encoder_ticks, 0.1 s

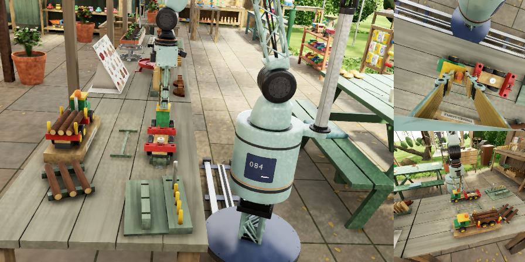R joints 71 14 139 0 27 168, 175 -435 165, 0 -1 -100, 86 51 0, 35. Torso joints 34. Base. Camera 1509 122 667, -88 -26 -40, -32 95 7
2861,2209,3626,2044,2353,3960,35,34,0,0,2048

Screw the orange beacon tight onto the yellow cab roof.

2861,2210,3623,2043,2360,3814,35,34,0,0,2048
